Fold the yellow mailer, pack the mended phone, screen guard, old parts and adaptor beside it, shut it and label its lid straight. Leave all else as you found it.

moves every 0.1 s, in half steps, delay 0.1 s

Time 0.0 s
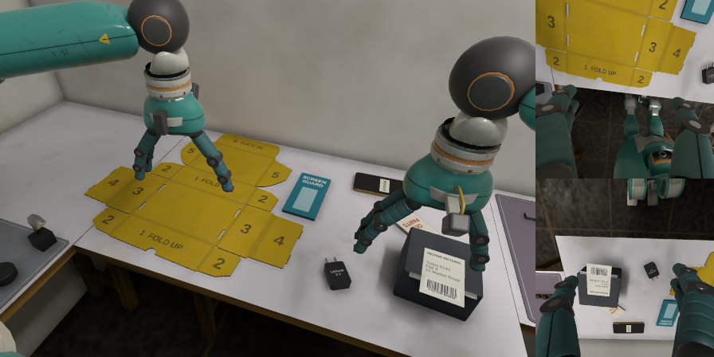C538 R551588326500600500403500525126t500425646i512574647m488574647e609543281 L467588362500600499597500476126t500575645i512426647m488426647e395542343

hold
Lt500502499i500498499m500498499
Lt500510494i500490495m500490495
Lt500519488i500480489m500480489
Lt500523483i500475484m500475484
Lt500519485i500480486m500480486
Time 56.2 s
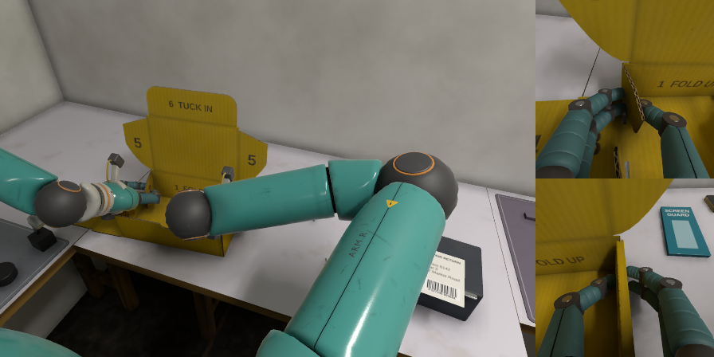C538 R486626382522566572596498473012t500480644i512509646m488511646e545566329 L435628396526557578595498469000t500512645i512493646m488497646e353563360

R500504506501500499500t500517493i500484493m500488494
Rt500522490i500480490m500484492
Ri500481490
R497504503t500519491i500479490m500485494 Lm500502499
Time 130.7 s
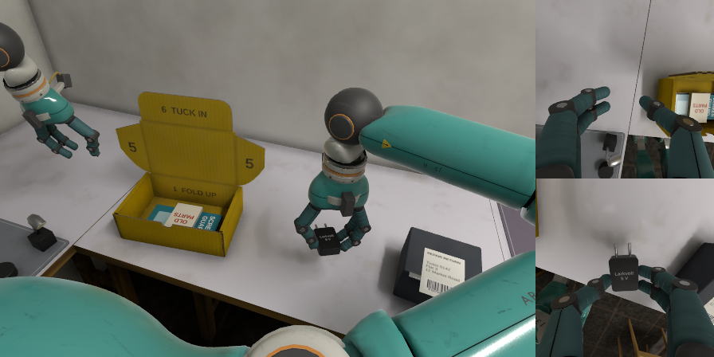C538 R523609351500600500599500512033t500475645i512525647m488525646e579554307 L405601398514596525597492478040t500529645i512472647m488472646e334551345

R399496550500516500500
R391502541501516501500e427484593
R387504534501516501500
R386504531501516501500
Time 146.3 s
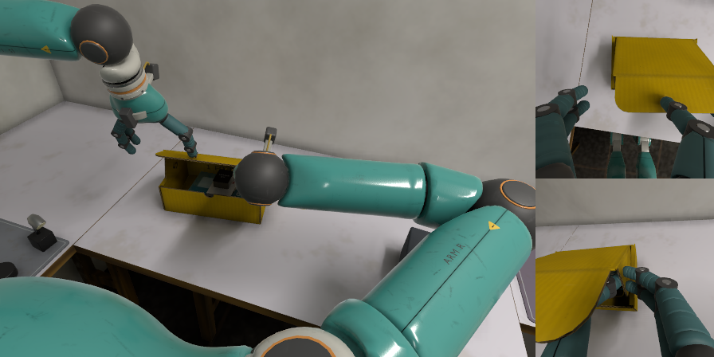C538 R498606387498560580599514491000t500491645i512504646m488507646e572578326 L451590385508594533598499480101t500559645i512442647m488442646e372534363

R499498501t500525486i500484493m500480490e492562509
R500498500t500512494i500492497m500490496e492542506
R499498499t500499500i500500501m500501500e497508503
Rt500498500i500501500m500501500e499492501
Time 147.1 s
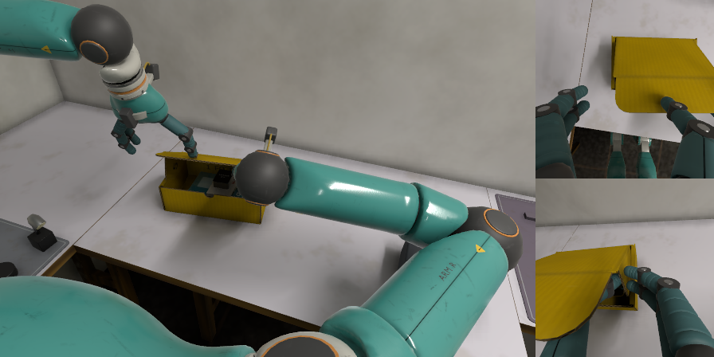C538 R498606387498561580599515491005t500487645i512508646m488510647e571586327 L452590385508594533598499480101t500560645i512442647m488442646e372534363

R500498492496502502500t500472499i500523501m500523500
R498498482494504503500t500464498i500526501m500526501 Lt500499500
R495500468490508507500t500458494i500529500m500528500
R497500459489510509500t500458492i500531500m500529500
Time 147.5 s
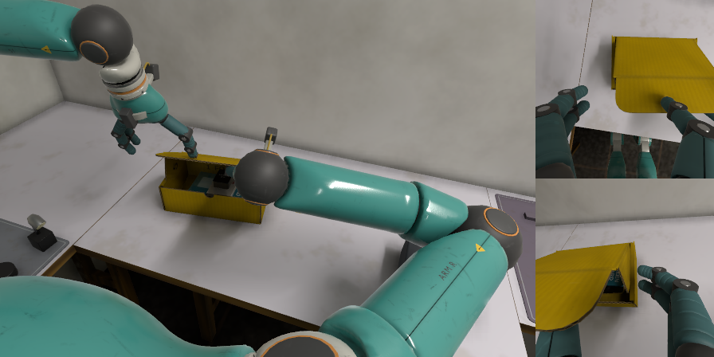C538 R497606384499563578598516489060t500456645i512533647m488534647e570585328 L452590385508594533598499480101t500560645i512442647m488442646e373534364

R503500462488510508500t500473498i500531499m500526499e492532509
R526500469486506506500t500485502i500525500m500526499e501556490
R553500478483502503500t500490501i500526494m500526494e531532458
R573500483480498501500t500489496i500523491m500525491
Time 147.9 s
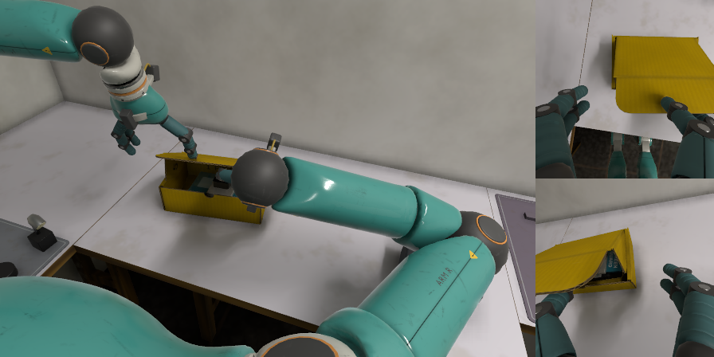C538 R501606376499570571596521482126t500421642i512568647m488567647e572592324 L451591385507594533598500479101t500560645i512442647m488442646e373534364

R576500486477496501500 Lt500498500
R573498492470494500500
R566498496462490500500t500496497i500504497
R547498505467480500500t500499499 L499504499499502501500t500499501
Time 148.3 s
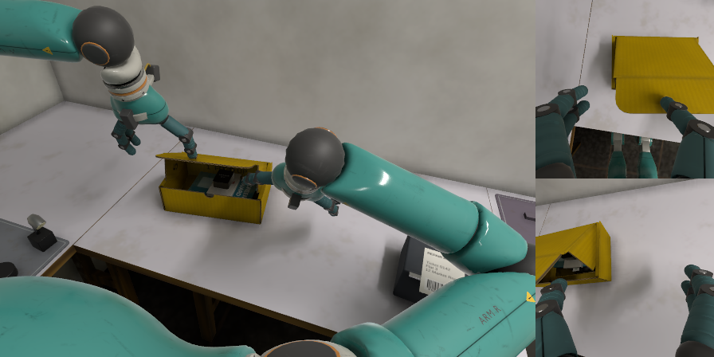C538 R517606373496583556597517482126t500412637i512587639m488587639e582586310 L451591385507594533598500479100t500559645i512442647m488442646e373534364

R525500515480468498500m500501499 L498508496499504501500
R508502521491458495500 L498516493496506502500
R495502526500450494500 L495526490492508503500
R490502529504448496500 L495534487489512503500
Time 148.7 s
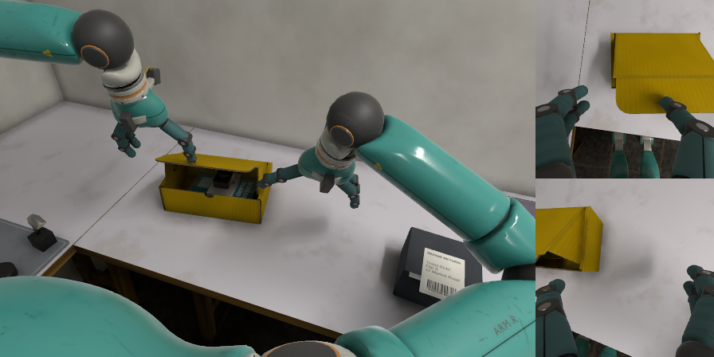C538 R521606376485590541599514506126t500411637i512588638m488588638e582586309 L451593384507595530597500476100t500559646i512442647m488442646e372536364

R490502532505448494500 L497538489489514503500t500499500
R490502532505448494500 L498540490489514503500
R490502532504448496500 L498542493489514503500
R490504532504448496500 L500542494490514505500
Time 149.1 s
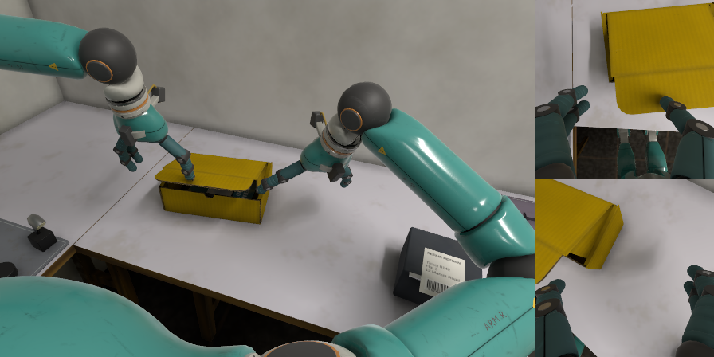C538 R519607382472589535589510544126t500411637i512588638m488588638e580589314 L451601381508597521594499467100t500558646i512442647m488442646e371540367

R490504529504448496500 L500542497490512505500
R488502530504448496500 L501536499492510503500
R484504529504448496500 L501526499494510503500t500500499e506508505
R475506524505448494500 L500516500497506503500
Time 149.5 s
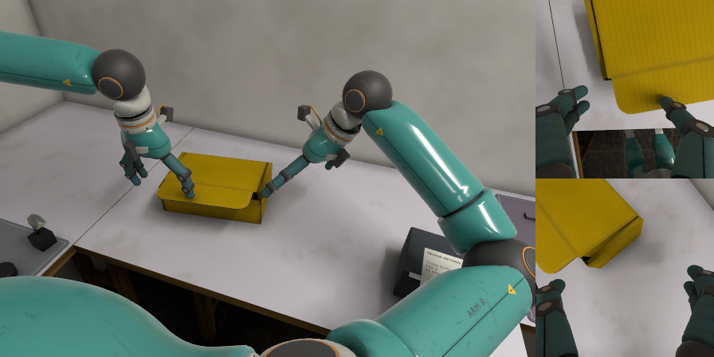C538 R516607389463589525565507575126t500411637i512588638m488588638e575591321 L451610380507599514591499459100t500558646i512442647m488442646e373544369

R468508520505448494500
R461512518504448496500
R455514516506450497500
R458516513504456496500
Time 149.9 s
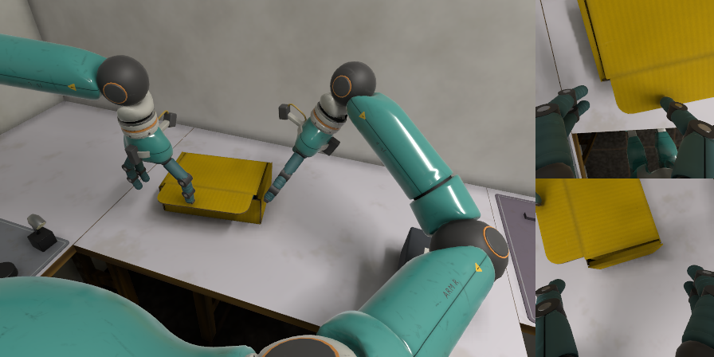C538 R508610393458590511531502595126t500411637i512588638m488588638e566592331 L450611380506599513590500457100t500559645i512442647m488442646e373544369

R465520511503468497500 Lt500500501
R472526507501482499500
R480534504
R486530501
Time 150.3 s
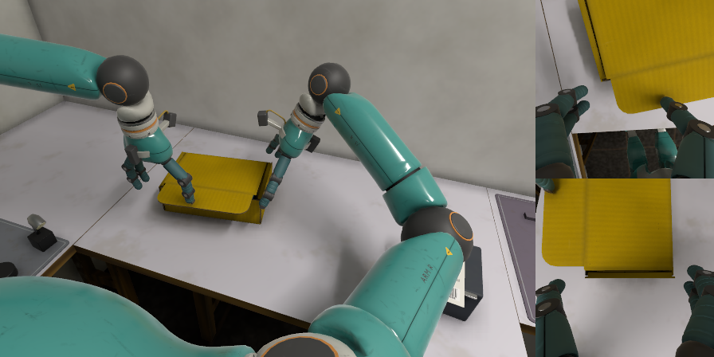C538 R501615395458591504511500599126t500411637i512588638m488588638e561595335 L450611380506599513590500457100t500559646i512442647m488442646e373544369

R489522500
R493514502
hold
hold
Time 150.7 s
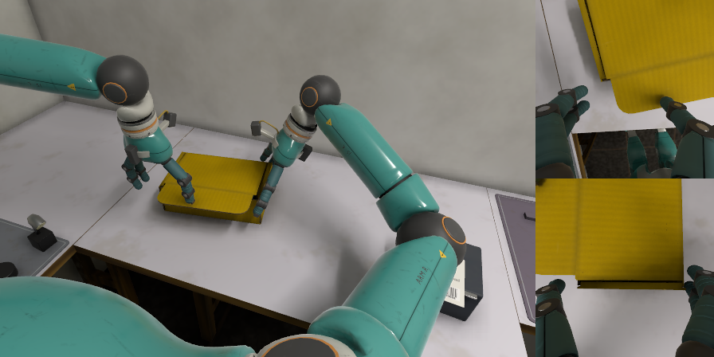C538 R499619395458591504511500599126t500411637i512588638m488588638e561596335 L450611380506599513590500457100t500559646i512442647m488442646e373544369

R500500500500498500500t500501501
R499500501500496500500t500509506i500492506m500491506
R497500503500496500500t500512508i500489508m500489508
Rt500513507i500489507m500489507 L501506501499502501500
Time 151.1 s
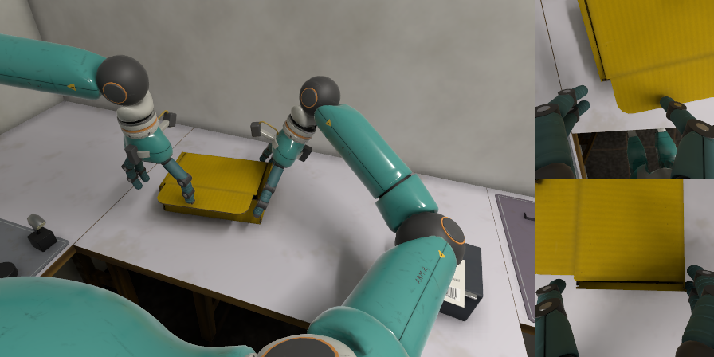C538 R499619395458591504509500600126t500415640i512585640m488585640e561596335 L450611380506599513590500457100t500559646i512442647m488442646e373544369

R499500501500498500500t500511504i500487505m500501499 L501510501494504503500
R499502499t500510502i500500499 L502518504490508505500
Rt500505501i500502499m500504497 L502526507489512506500
Rt500496499i500495503m500493504 L500532508492512506500
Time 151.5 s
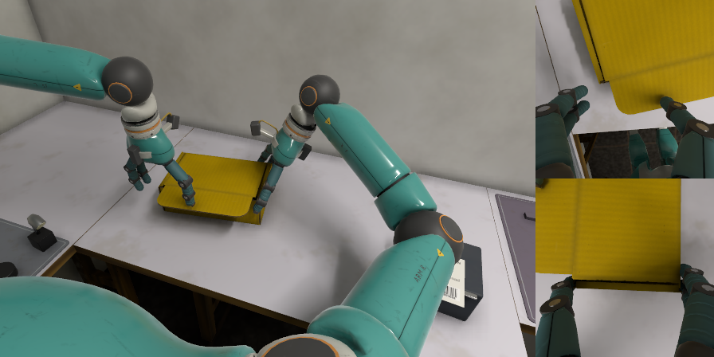C538 R499619395458591504508500600126t500428645i512580643m488583641e560596336 L451614381505600507588500453100t500559646i512442647m488442646e375547371

Rt500504502i500483506m500484507 L500534508493508504500
Rt500516505i500474508m500476509 L500536511
Rt500523506i500477507m500477508 L502536515t500499500
Rt500527506i500477507m500478507 L502534518
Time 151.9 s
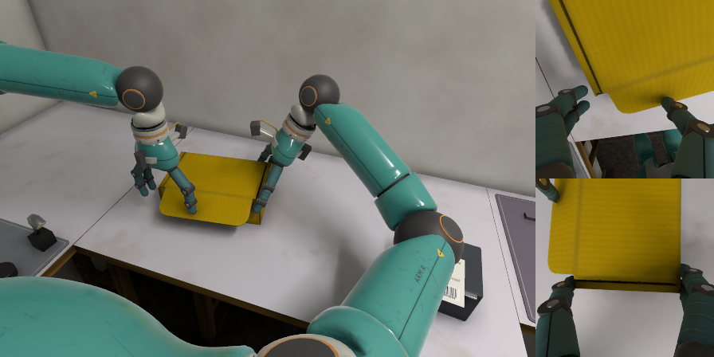C538 R499619396458591504509499600126t500427645i512576645m488576644e560596336 L451620383503600503586499449102t500561645i512442647m488442646e376551373

Rt500529507i500474508m500477508 L504530523t500498500
L504522528t500497500
Rt500527506m500475508 L505514532
L505502532t500495501e519498504
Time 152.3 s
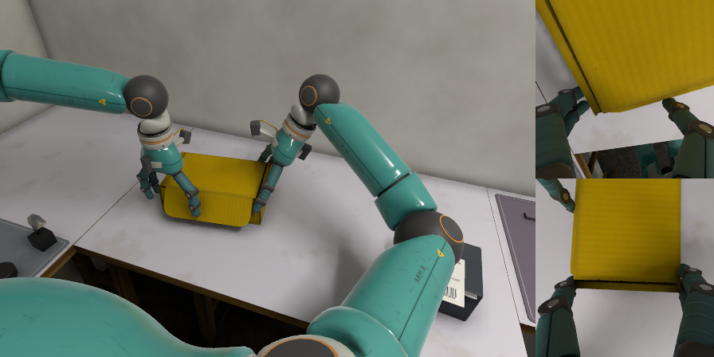C538 R499618395458591504509500600126t500428646i512577645m488578644e560596336 L452624387504600501585498447104t500562644i512442647m488442646e377554374

L505488532t500494502e518490501
L505476530e513486498
L504468523504494501500t500493502e511484497
Ri500470508 L504464520
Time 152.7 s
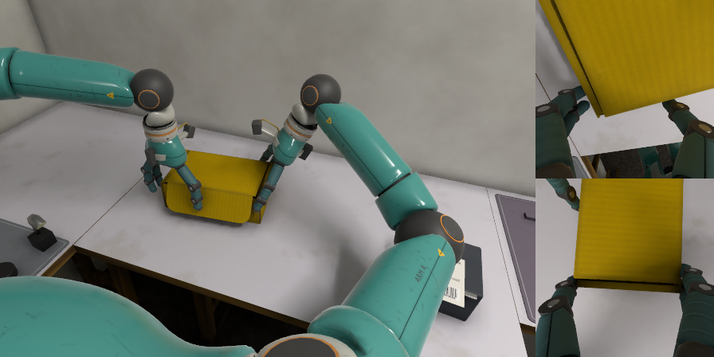C538 R500619396458591504512501599126t500428646i512578645m488578644e560596336 L452621391502600502584499446103t500562645i512442647m488442646e379552374

L502464518t500493501
L501464517
L502466515t500494501
L502472513
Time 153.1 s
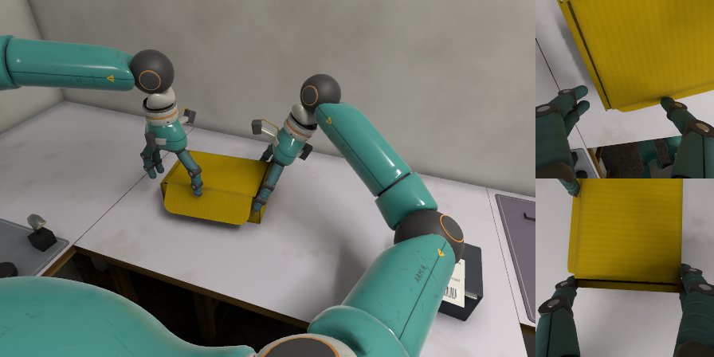C538 R499619396458591504511501599126t500428646i512578645m488578644e560596336 L453614394502600503585500447099t500558646i512442647m488442646e380549373

L502478507
L500486506t500497500
L500494506t500498500
hold
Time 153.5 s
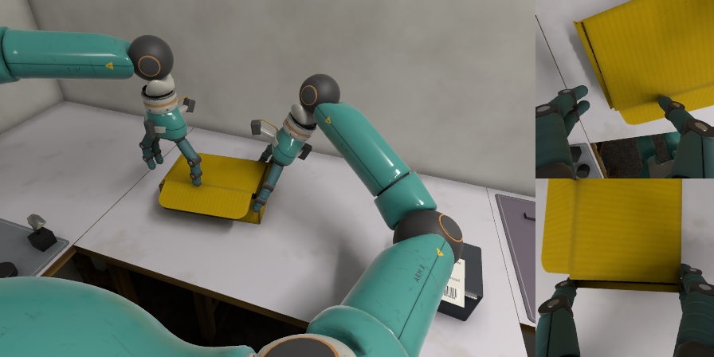C538 R499619396458591504510501599126t500428646i512578645m488578644e560596336 L453610395502600503585500447098t500557646i512442647m488442646e380548373

hold
L499500499499502501500t500499500
L496502493497508503500
L492508485497514503500
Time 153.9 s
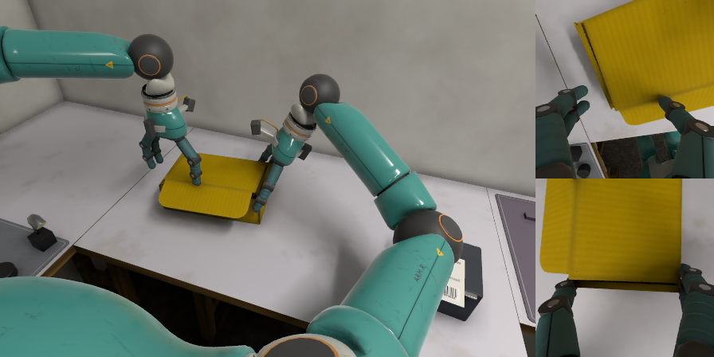C538 R499619396458591503510501600126t500428646i512577645m488578644e560596336 L453610394501600501584500445098t500557646i512442647m488442646e380548373

L488512478499518501500t500500499
L488516475499518501500t500501499
L489518476499518501500
L489522479500518500500t500502500
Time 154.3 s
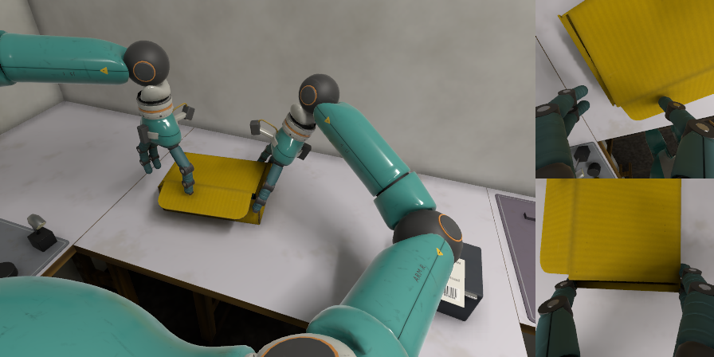C538 R499619396458591503509501600126t500428646i512577645m488578644e560596336 L450612390500600500577500436098t500557645i512442647m488442646e378549373

L492524482500514500500
Rm500476508 L495528490500510500500e497502500
L499530499e499504501
L500528506501502501500
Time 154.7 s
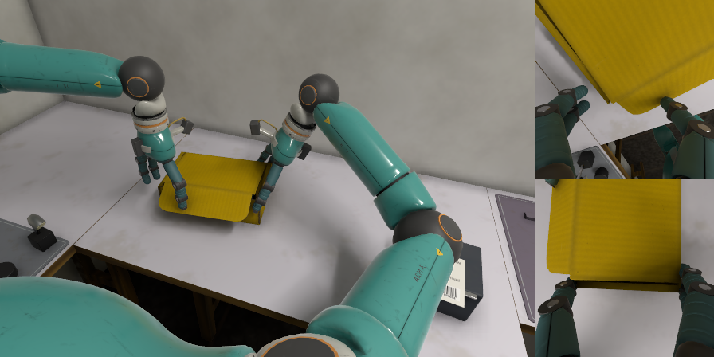C538 R499619396458591503509500600126t500428646i512577645m488578644e560596336 L449618387501600500569499428101t500560645i512442647m488442646e376551373

L502528513
L504520520
L504512523t500499501
L504508523
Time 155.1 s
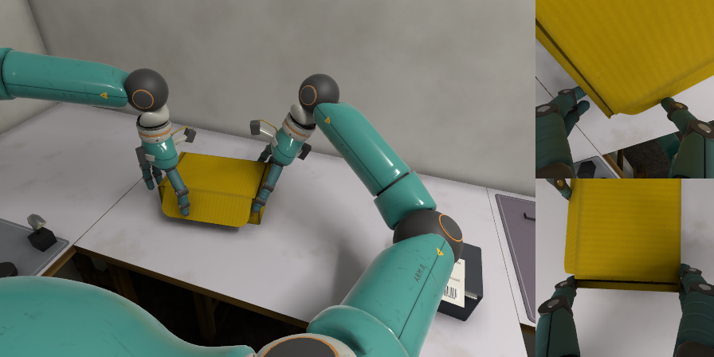C538 R499619396458591503509500600126t500428646i512577645m488578644e560596336 L449623389500600500569500427102t500561645i512442647m488442646e377554374

L505502518
L505500513t500496501
Lt500495501
Lt500495501
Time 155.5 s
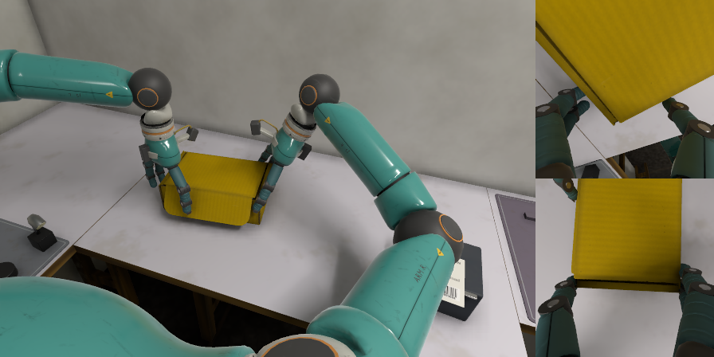C538 R499619396458591504510501599126t500428646i512577645m488578644e560596336 L449623391500600499568500427103t500562645i512442647m488442646e378554374

Lt500495501
L502502507t500494501
L502506507
L502510510t500494501
L502514515t500493501
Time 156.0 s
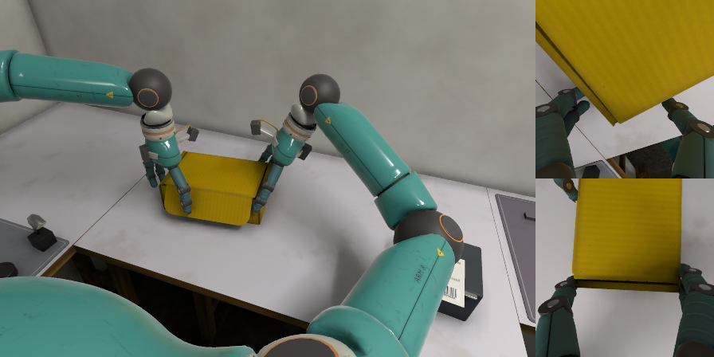C538 R499619396458591504510501599126t500428646i512577645m488578644e560596336 L450624391500600499568499426102t500561645i512442647m488442646e378555374

L502516521501496501500
L504516523
L505516521t500490502
L505514518t500489502
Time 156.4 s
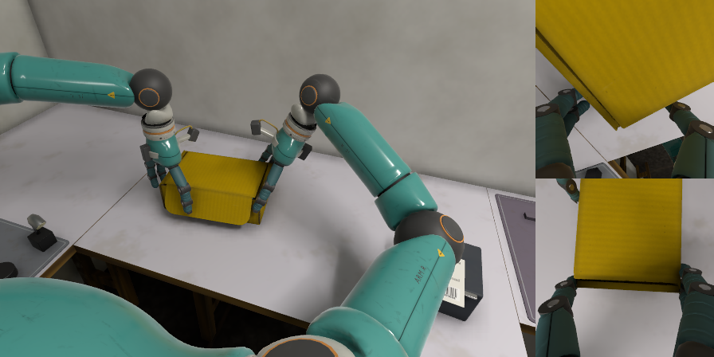C538 R499618396458591504511500599126t500428646i512577645m488578644e560596336 L450625393501600498566497425105t500564644i512442647m488442646e378556375

L503514517t500488502
Lt500487503
Lt500486503
L503512514
L503510514506492505500t500485503
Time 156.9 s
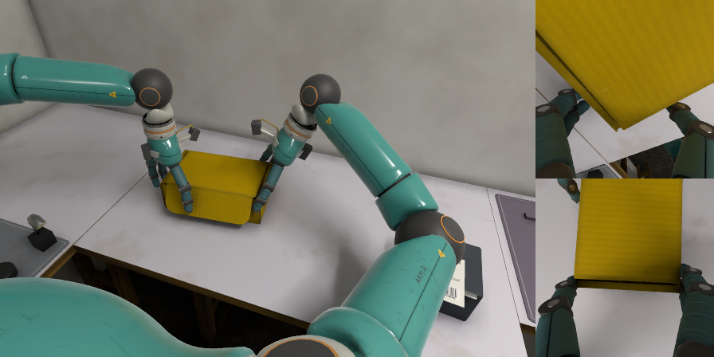C538 R499618396458591505511500599126t500428646i512578645m488578644e561596335 L450625393502600497566497425104t500563645i512442647m488442646e378556375

L503504514503492508500t500485503
L505498513500494508500t500484503
L503490511500494508500
L502484513t500486502
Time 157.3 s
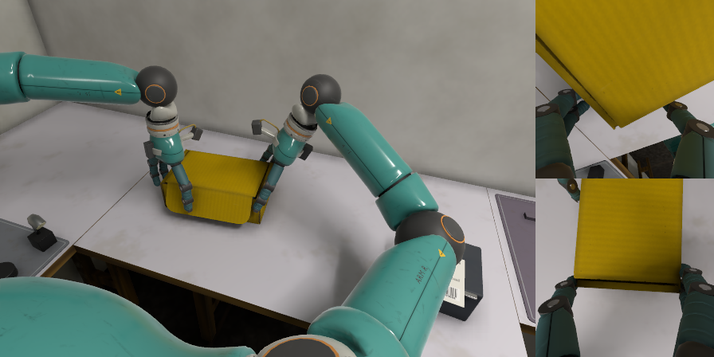C538 R499619396458591505512500599126t500428646i512578645m488578644e561596335 L450623394498600495565498424099t500558646i512442647m488442646e381556375

L502482513
Ri500469508m500477508 L499482510t500490500
L500484508t500492500
Lt500493499
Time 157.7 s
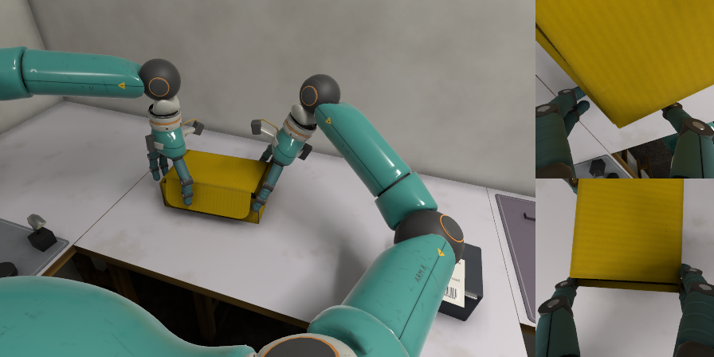C538 R499619396458591505512501599126t500428646i512578645m488578644e560596336 L451621395497600496567499425095t500554647i512442647m488442646e382554375

Lt500495499
Lt500497499
Lt500498500
L499496504t500498500
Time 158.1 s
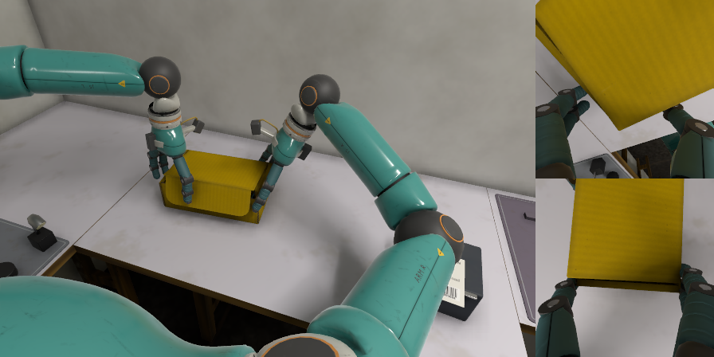C538 R499619396458591504511500599126t500428646i512578645m488579644e560596336 L451620395496600496567500426096t500555646i512442647m488442646e382554375

L500494506t500498500
L500490506t500499500
L500482508501500499500
L502476510503500497500t500499500
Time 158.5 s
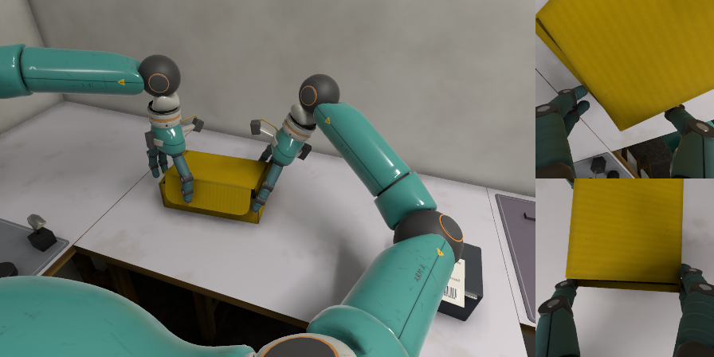C538 R499619396458591504511501599126t500428646i512578645m488579644e560596336 L450619395496600496566499425098t500557646i512442647m488442646e382554375

L502472510t500499500
L502470510506498497500
L503472511
L505472510504498496500
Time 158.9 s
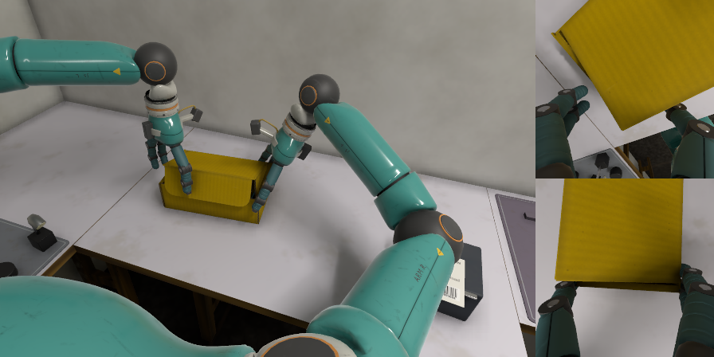C538 R499619396458591504511501599126t500428646i512578645m488579644e560596336 L451613397498600499566500425100t500559645i512442647m488442646e381551374

L505474513t500498501
L503474514503498497500e500486494
L505478513503498497500e500486494
L503484511503498497500
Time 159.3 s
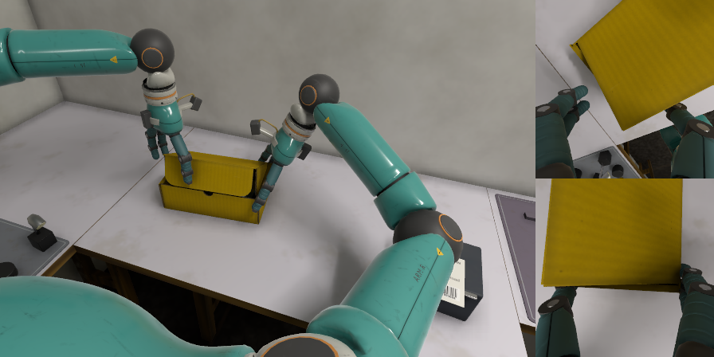C538 R499619396458591504511501599126t500428646i512578645m488579644e560596336 L451608399500600500566500424100t500559646i512442647m488442646e381549373

L502490507
hold
L502498504
Lt500498500
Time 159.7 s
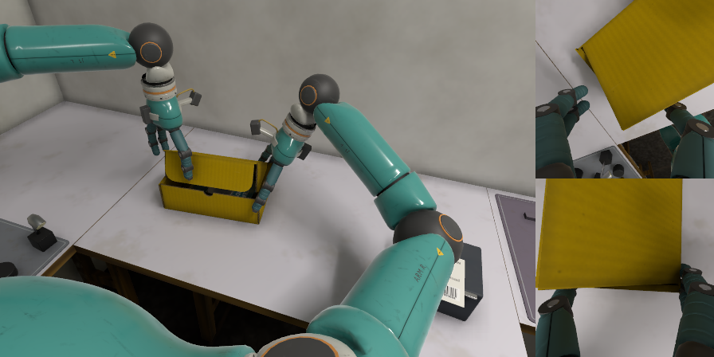C538 R499619396458591504511501599126t500428646i512578645m488579644e560596336 L451607400501600500565500424100t500559646i512442647m488442646e381549373

L502500504501496499500
Rt500528506i500468508m500478507 L502500504503496497500
L500504506504496496500
L500508506
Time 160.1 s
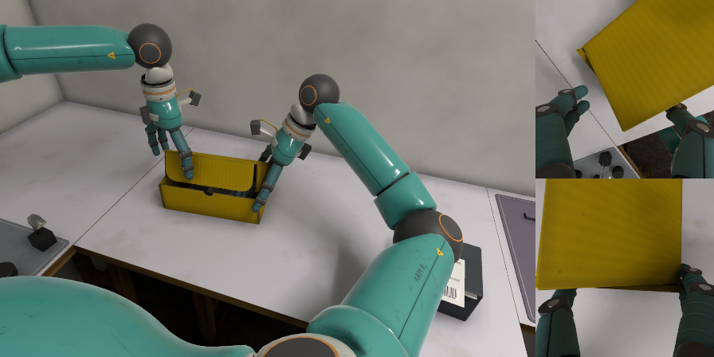C538 R499619396458591504511501599126t500428646i512578645m488578644e560596336 L451608400503600502566500425100t500559646i512442647m488442646e380549373

L500512503501496496500
L500516500501496496500
L500518500501496496500
L499518499
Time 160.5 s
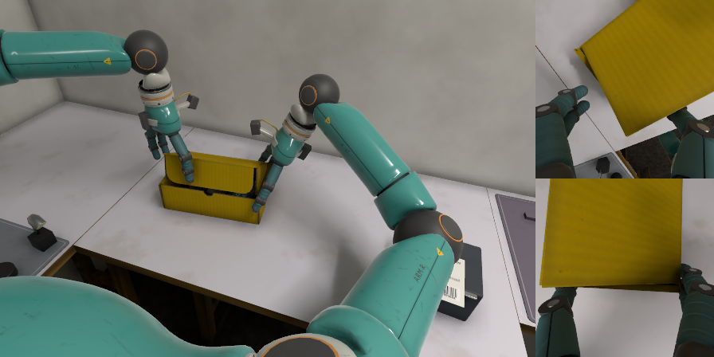C538 R499619396458591504511501599126t500428646i512578645m488578644e560596336 L451611400506600502567498426100t500559645i512442647m488442646e378551373

L499518499500498497500
L500516497500498497500
L500512500
L500506500501498499500
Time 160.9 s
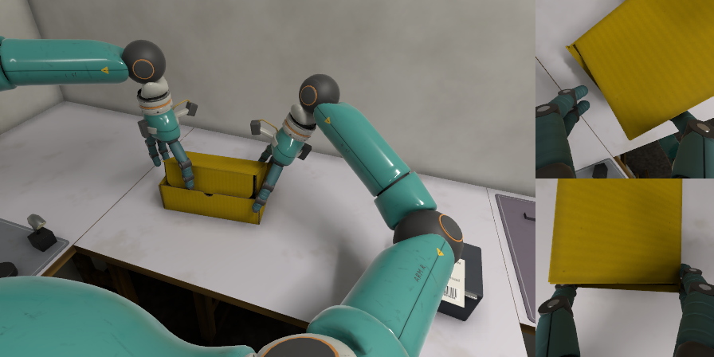C538 R499619396458591504510501599126t500428646i512578645m488578644e560596336 L451614399507600502567496426100t500559645i512442647m488442646e376552373

hold
hold
hold
L500504503501498499500
L499508499501496496500
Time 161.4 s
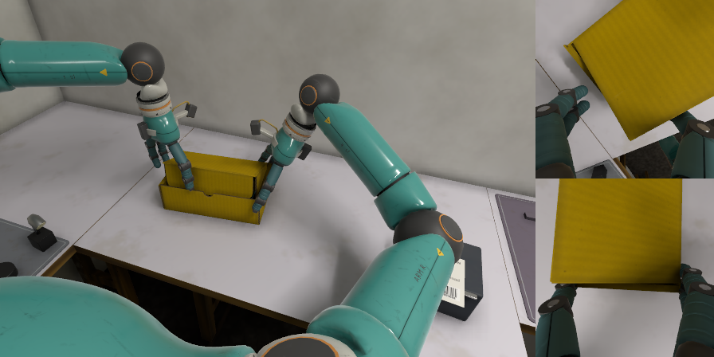C538 R499619396458591504510501599126t500428646i512578645m488578644e560596336 L451615399508600502567496426100t500559645i512442647m488442646e376553373

L497506492500496494500
L495498485500496494500
L496486480500494497500
L498472479501492499500t500499500
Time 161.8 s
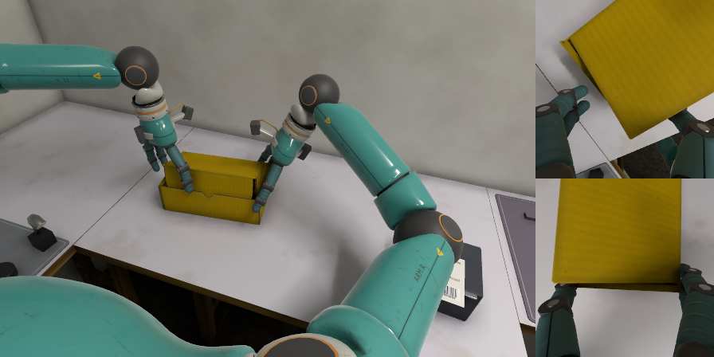C538 R499619396458591503509501600126t500428646i512577645m488578644e560596336 L450615396512599502569493428099t500558646i512442647m488442646e372553372

L501452484504486501500t500501500
L504436493504480504500e511462488
L510438504502478507500e527460492
L515450516502478507500
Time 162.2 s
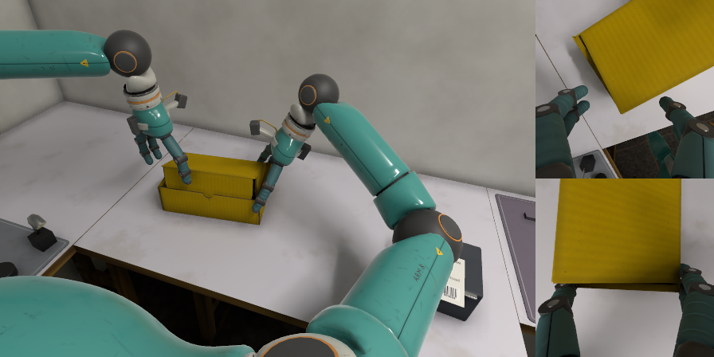C538 R499619395458591503509501600126t500428646i512577645m488578644e560596336 L451604394510599506577496436099t500558646i512442647m488442646e374546370

Rm500480507 L515472522500482506500
L511496524499488504500
L507512525499496504500
L505520524
